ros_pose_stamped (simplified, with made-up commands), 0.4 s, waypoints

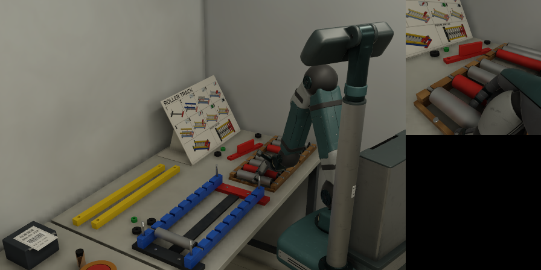R 516 -106 27, 48 33 -81, 57 -82 0, 22, tips 15 21 124, 16 72 126, 6 44 74. Base. Camera -640 1078 955, 71 -57 -41, -63 -77 -2
pose: {position: {x: 0.5161, y: -0.1060, z: 0.0274}, orientation: {x: -0.908, y: -0.283, z: -0.293, w: 0.092}}
gripper: {position: 0.0222}
thumb: {thumb_x: 0.0153, thumb_y: 0.0207, thumb_z: 0.1241}
index: {index_x: 0.0158, index_y: 0.0723, index_z: 0.1255}
middle: {middle_x: 0.0062, middle_y: 0.0435, middle_z: 0.0743}
base: {forward: 0.0000, left: 0.0000, turn_left: 0.000}

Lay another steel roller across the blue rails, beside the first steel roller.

pose: {position: {x: 0.5160, y: -0.1062, z: 0.0274}, orientation: {x: -0.909, y: -0.283, z: -0.293, w: 0.092}}
gripper: {position: 0.0147}
thumb: {thumb_x: 0.0153, thumb_y: 0.0257, thumb_z: 0.1241}
index: {index_x: 0.0158, index_y: 0.0673, index_z: 0.1255}
middle: {middle_x: 0.0062, middle_y: 0.0436, middle_z: 0.0745}
base: {forward: -0.0001, left: 0.0000, turn_left: 0.000}
